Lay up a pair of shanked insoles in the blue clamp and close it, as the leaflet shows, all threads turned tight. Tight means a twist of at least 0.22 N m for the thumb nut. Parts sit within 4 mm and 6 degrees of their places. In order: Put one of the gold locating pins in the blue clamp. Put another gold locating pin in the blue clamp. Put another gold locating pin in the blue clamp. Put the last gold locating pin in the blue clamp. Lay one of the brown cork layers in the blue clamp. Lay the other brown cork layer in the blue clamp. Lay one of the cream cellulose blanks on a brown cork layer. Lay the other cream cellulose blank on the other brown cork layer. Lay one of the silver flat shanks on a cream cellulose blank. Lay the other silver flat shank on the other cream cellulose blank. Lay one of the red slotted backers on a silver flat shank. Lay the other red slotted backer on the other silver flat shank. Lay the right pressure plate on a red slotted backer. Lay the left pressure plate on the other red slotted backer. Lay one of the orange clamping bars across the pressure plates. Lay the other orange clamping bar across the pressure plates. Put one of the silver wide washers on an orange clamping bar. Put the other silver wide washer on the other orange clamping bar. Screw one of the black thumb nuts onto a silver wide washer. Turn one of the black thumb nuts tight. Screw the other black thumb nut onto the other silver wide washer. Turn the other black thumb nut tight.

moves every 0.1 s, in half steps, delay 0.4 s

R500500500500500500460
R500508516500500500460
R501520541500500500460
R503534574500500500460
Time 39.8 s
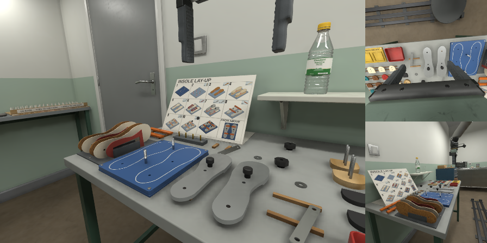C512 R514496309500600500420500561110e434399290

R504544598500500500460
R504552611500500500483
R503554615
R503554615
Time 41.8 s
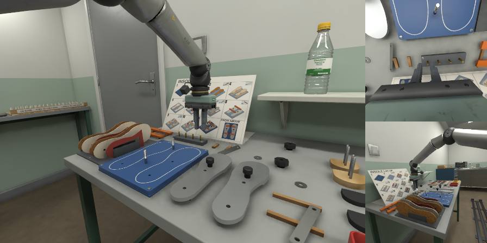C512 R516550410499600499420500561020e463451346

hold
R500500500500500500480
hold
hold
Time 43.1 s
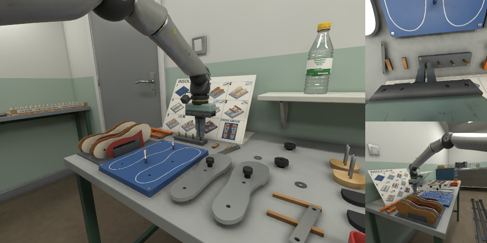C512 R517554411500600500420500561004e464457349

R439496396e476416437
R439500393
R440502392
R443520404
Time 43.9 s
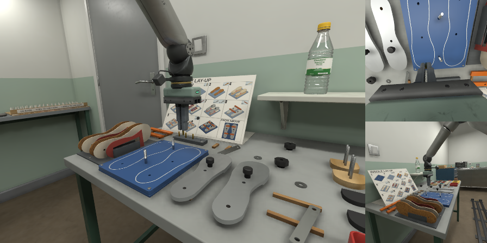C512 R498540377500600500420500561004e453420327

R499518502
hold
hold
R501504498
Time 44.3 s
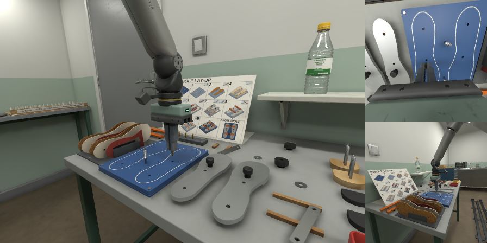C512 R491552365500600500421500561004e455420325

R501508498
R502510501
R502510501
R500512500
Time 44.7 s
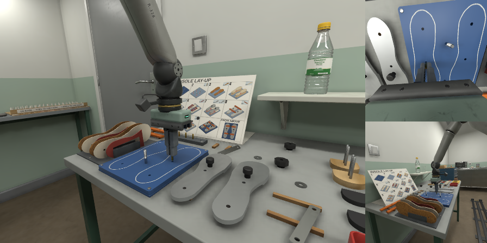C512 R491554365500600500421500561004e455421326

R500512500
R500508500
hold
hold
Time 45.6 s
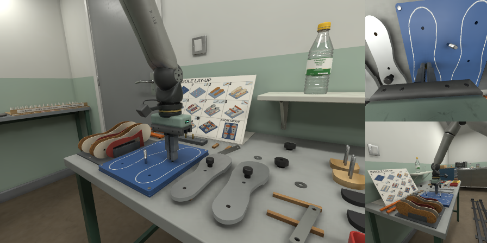C512 R491557365500600500420500561004e457424328

R502464501
R506444518
R519436550
R529450579
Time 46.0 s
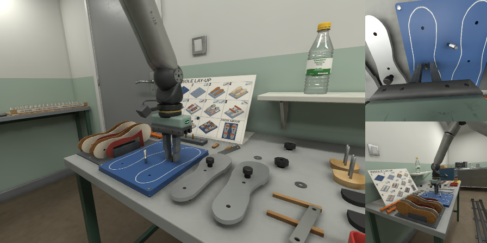C512 R491558365500600500420500561020e457424328

R537476598
R541496609
R542502612
R541502609
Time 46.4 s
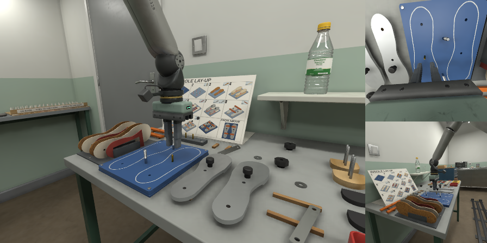C512 R493547370500600500420500561020e453420326

R541504609
R537522598
R529550576
R520564549
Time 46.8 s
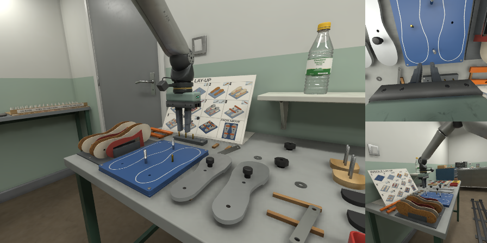C512 R501544393500600500420500561020e456430337

R510560523
R503540505
hold
hold
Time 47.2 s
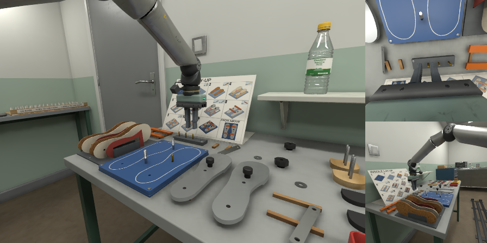C512 R509549414499600499420500561020e460450350

hold
hold
R500500500500500500480
hold
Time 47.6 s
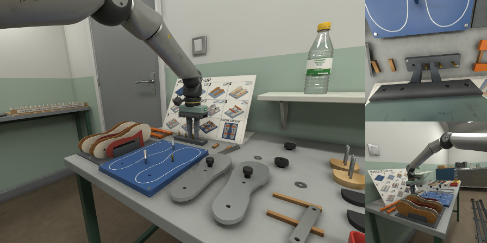C512 R510558417500600500420500561020e461459352

hold
hold
R501490498
R501472498
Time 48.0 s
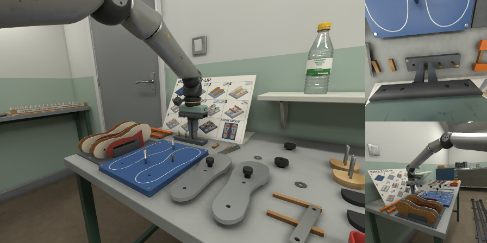C512 R510558417500600500420500561005e461458352

R496444492
R491418480
R479422455
R464452423
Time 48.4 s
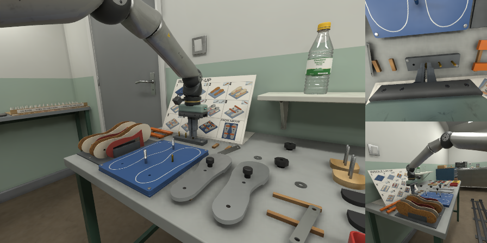C512 R510556417500600500420500561004e461458352

R452478403
R448492395e480416435
R448500392
R449502391
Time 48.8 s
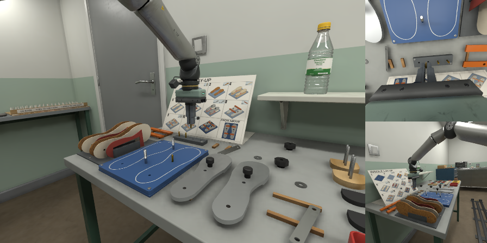C512 R507542409500600500420500561004e458444347

R448500392
R449500393
R449500393
R448500392
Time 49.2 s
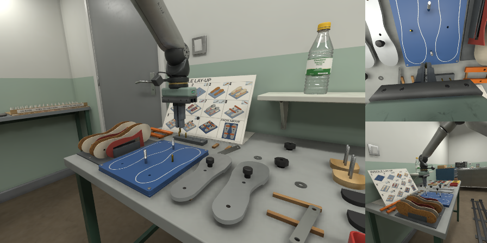C512 R496540386500600500420500561004e453425333

R453518402
R461548418
R474564446
R489562476
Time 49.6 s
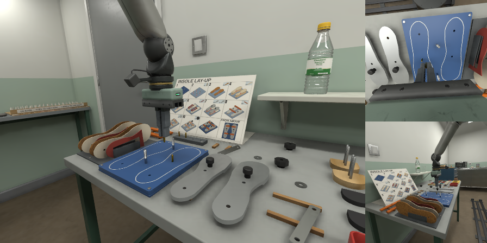C512 R484540363500600500420500561004e447412321

R498544493
R500520500
hold
hold
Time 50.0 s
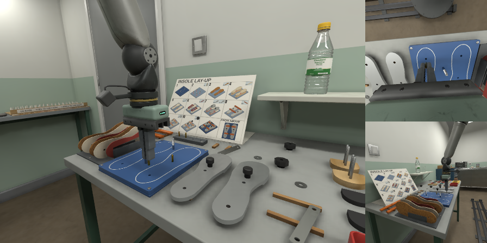C512 R477550347500600500421500561004e447410316

hold
R503502502498500499500
R503504505
R502508504500500497500
R500510500
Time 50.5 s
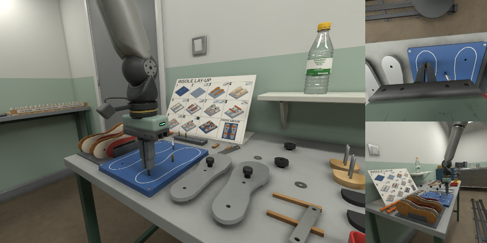C512 R477554347500600500420500561004e450414319

R500512500
R500514500
hold
R500502500
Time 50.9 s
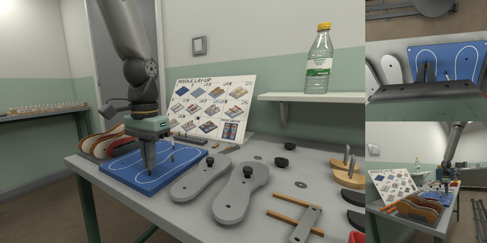C512 R478555348501600499420501561004e450414321

hold
hold
R500500500500500500516
hold
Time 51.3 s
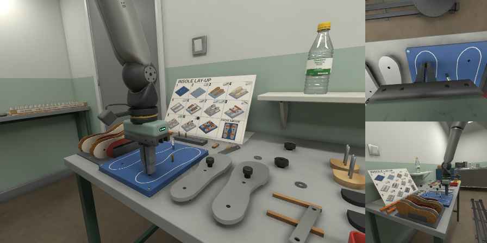C512 R477557348501600499420502561004e450416322

hold
hold
R500488500
R502466501
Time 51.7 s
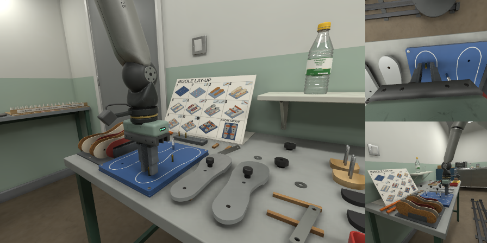C512 R477557348502600499420502561020e451416322

R506446518
R516436548
R526450577
R533476597
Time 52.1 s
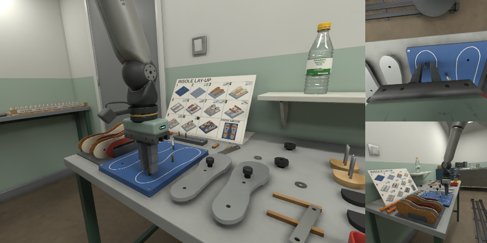C512 R477555348502600499420502561020e450415322

R538496607500500503500
R538500609
R538500609
R537502611
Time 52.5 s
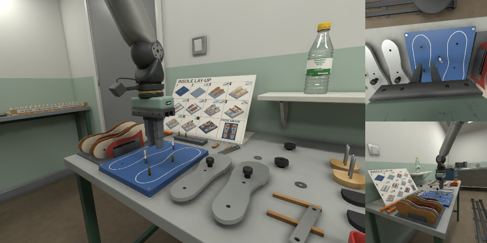C512 R482544360502600499420502561020e445411320

R538502609
R537500608
R538500609
R538504609
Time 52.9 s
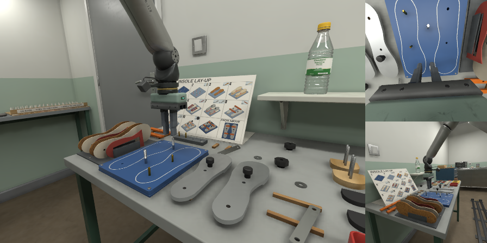C512 R490544384500600499420501561020e449420332

R534522596503500500500
R526550574
R518564548
R508558522
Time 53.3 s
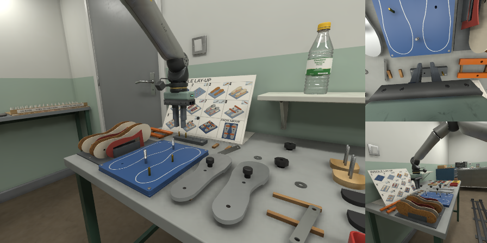C512 R498544408500600499420501560020e453435344

R502536504
R501516498
hold
hold
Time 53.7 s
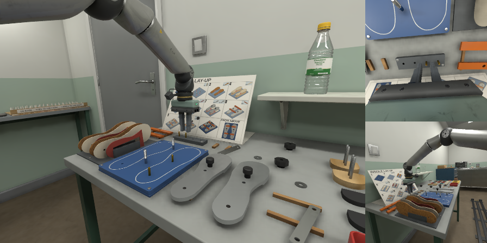C512 R502555422500600499420500560020e457455355

hold
hold
R500500500500500500480
hold
hold
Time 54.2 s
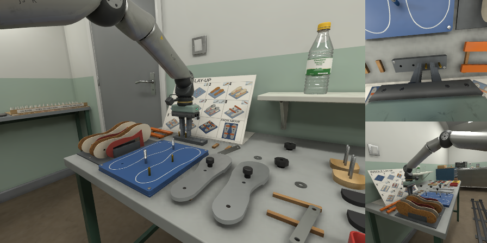C512 R503558422500600500420500560020e457458356

hold
R500496500
R500480500
R498456499
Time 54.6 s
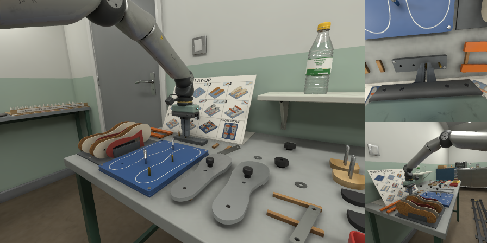C512 R503558422500600500420500560004e457458356

R492430488
R477414474
R453434447e478400454
R431468423
R420490411
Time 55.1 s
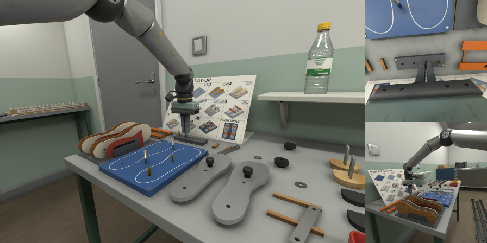C512 R502553422500600500420500560004e456455355

R418498410499500502500
R420500408
R421506410
R431532423
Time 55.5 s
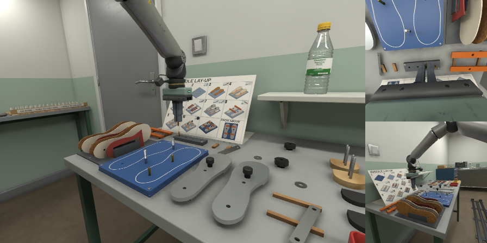C512 R493540411501600501420500560004e451434346

R446558439
R469566465
R487556487
R497534500
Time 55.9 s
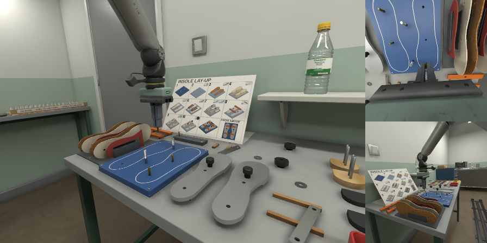C512 R475540391500600501420500560004e442418335

hold
hold
hold
R501504498
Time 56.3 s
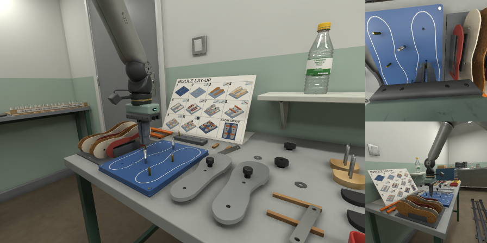C512 R468553383500600500420500560004e443420337

R501506498
R501510498
R500512500
R502512501
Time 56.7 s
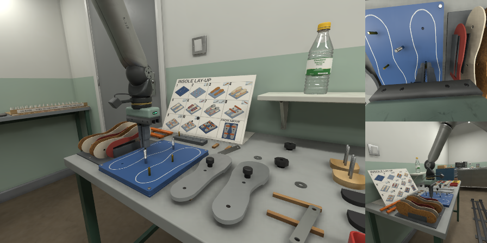C512 R468554383500600500420500560004e443420338

R502512501500500497500
hold
R500502500500500500500
hold
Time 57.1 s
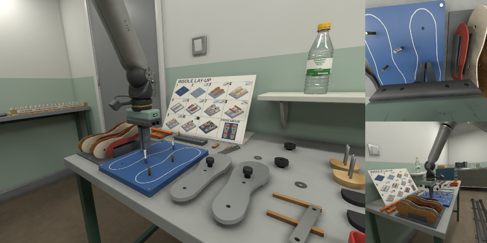C512 R468556383500600500420500560004e444422339

hold
R501500498500500500516
hold
R500500500
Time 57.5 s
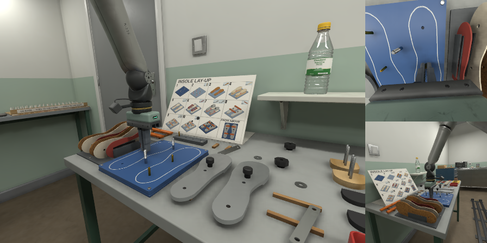C512 R468557383501600500420500560004e444423340

hold
R500488500
R500466500
R510446516
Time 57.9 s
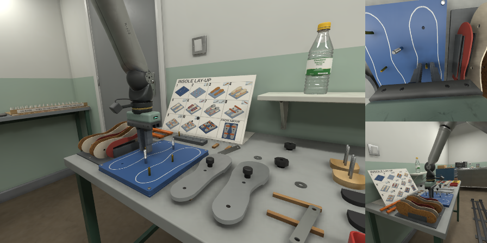C512 R468557383500600500420500560020e444423340

R526436541
R542448569
R553476588
R558496597
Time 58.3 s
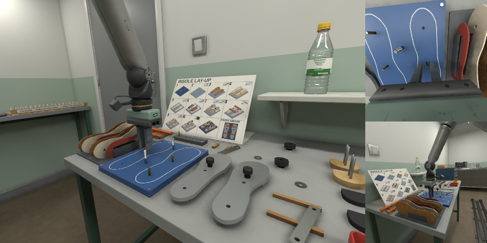C512 R468554383500600500420500560020e443420338

R561500597
R561502597
R563506598
R554522586
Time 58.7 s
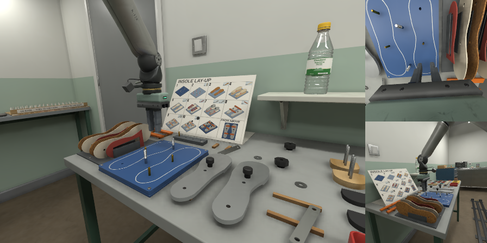C512 R476544396500600500420500560020e444422340

R540550565
R526566541
R512560517
R502538504
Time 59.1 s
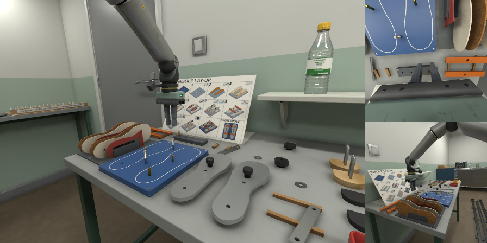C512 R490544418500600499420500560020e450440351

hold
R500502500
hold
hold
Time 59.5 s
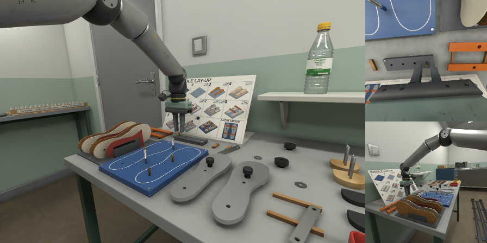C512 R496556427500600499420500560020e453457358

R500500500500500500480
hold
hold
hold
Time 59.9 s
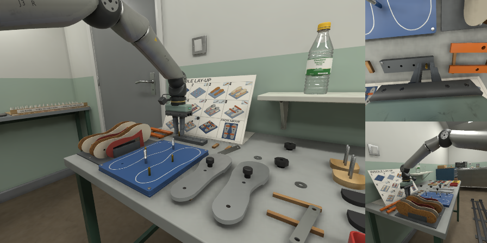C512 R496558428500600500420500560020e453458359

R501490498
R501472498
R498444493500496500500
R490420484500490500500
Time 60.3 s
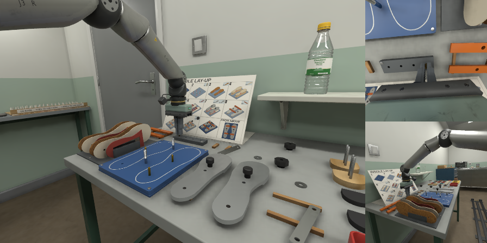C512 R495558428500600500420500560004e453458359

R476422466500476500500
R459450439499456502500
R448476423499444502500
R446492419500442500500e496426438
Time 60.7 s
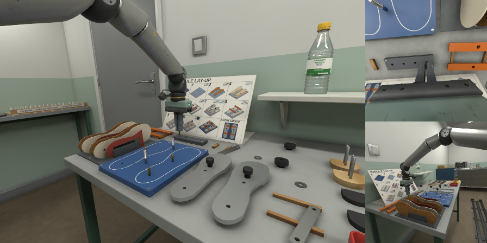C512 R495552427500600500420500559004e453454357

R446500419500442500500
R445500418499442502500
R444498420499442502500
R446500419500442500500
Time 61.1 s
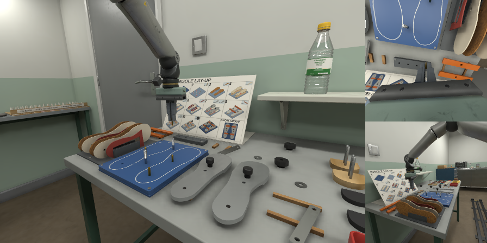C512 R488540415500600500406500533004e450434347

R448502418498442499500
R445500418498442499500
R445500418499440502500
R446502419499442502500
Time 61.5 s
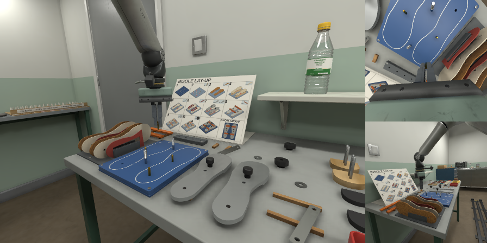C512 R476539397500600501401500489004e449421334

R451518426500446500500
R456546437500454500500
R471564456499468502500
R486562479499486502500
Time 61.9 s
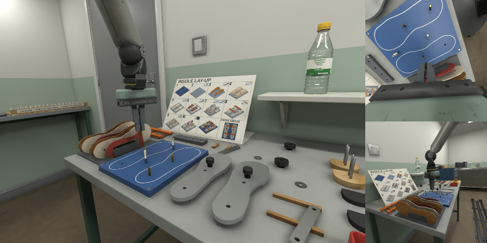C512 R464540379500600501415501447004e445412323

R497542495500496500500
R500518500
hold
hold
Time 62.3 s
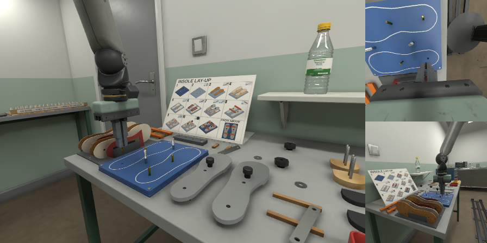C512 R455548365500600501438500421004e445411320

R499504502
R500508503
R500510503
R499510502
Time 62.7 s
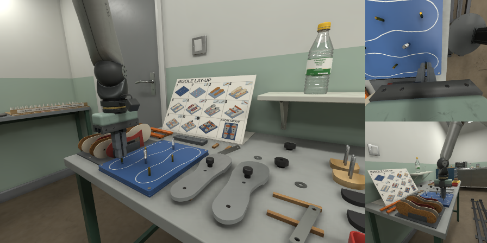C512 R454554365500600501440500420004e447414324

R500512500
R500512500
R500508500
hold
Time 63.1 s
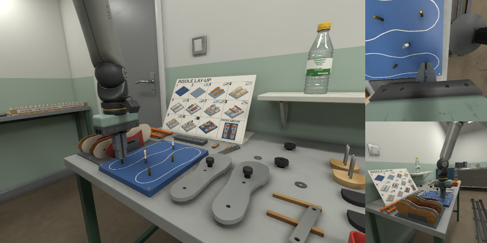C512 R454555365500600500440500420004e447415325

hold
R500500500500500500512
hold
hold
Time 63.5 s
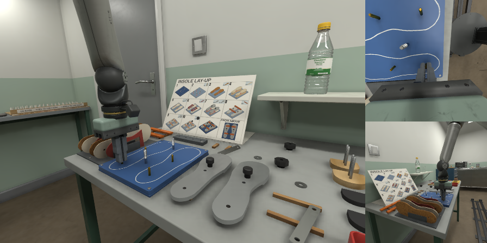C512 R454557365500600501440500420004e448416327

hold
R500490500
R500472500
R500452500
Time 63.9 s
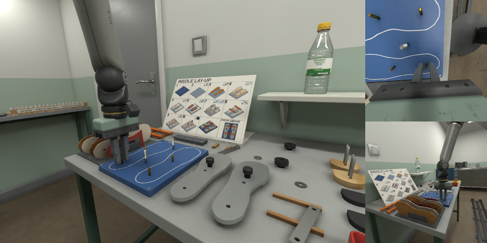C512 R454557365500600501440500420016e448416327

R500438500
R500436500
R500446500
R500464500
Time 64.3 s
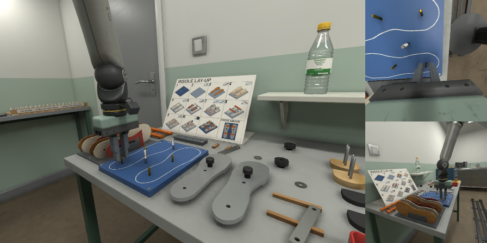C512 R454555365500600501440500420016e447415325

hold
R500498500
hold
hold
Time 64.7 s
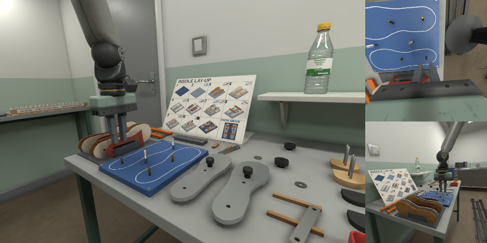C512 R454542365500600501440501420016e442408316

B500498500
B500491500
B500481500
B500471500
B500462500
